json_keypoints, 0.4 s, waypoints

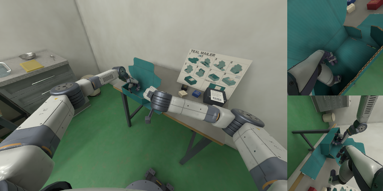R 550 -13 922, 57 -39 -72, 56 83 0, 29, tips 16 17 107, 16 77 107, 6 44 74, -10 40 66, -22 39 60. L 725 155 818, -6 4 -100, -66 75 6, 40, tips 15 -18 124, 24 -74 124, 6 -74 124, -10 -40 67, -22 -39 59. Base. Head 6 44. Camera 130 9 1342, 72 8 -69, 11 -99 0
{"right": {"points": [480.9, 33.4, 1008.7, 535.9, -33.4, 922.2, 563.1, 6.8, 922.1], "thumb": [16.2, 16.9, 106.6], "index": [16.5, 77.1, 107.2], "middle": [6.5, 43.7, 74.1], "ring": [-9.6, 40.3, 66.1], "little": [-21.7, 38.6, 59.8]}, "left": {"points": [731.9, 150.7, 937.7, 705.3, 177.5, 819.9, 745.4, 132.4, 816.1], "thumb": [14.6, -18.3, 123.8], "index": [23.9, -73.8, 124.4], "middle": [6.3, -73.7, 124.1], "ring": [-10.1, -40.5, 66.6], "little": [-21.5, -38.7, 59.3]}, "base": [0.0, 0.0, 0.000], "head": [0.111, 0.761]}

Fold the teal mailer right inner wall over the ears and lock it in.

{"right": {"points": [482.5, 33.8, 1007.5, 537.4, -33.1, 920.9, 564.6, 7.1, 920.7], "thumb": [16.2, 17.0, 106.5], "index": [16.5, 77.2, 107.1], "middle": [6.5, 43.7, 74.2], "ring": [-9.7, 40.4, 66.2], "little": [-21.4, 39.1, 59.4]}, "left": {"points": [731.9, 151.3, 918.3, 701.9, 181.4, 801.3, 745.8, 132.1, 796.1], "thumb": [14.6, -17.3, 124.8], "index": [23.6, -78.7, 126.0], "middle": [6.5, -78.7, 125.8], "ring": [-10.2, -40.7, 66.5], "little": [-21.3, -38.6, 59.3]}, "base": [0.1, -0.1, 0.000], "head": [0.112, 0.760]}
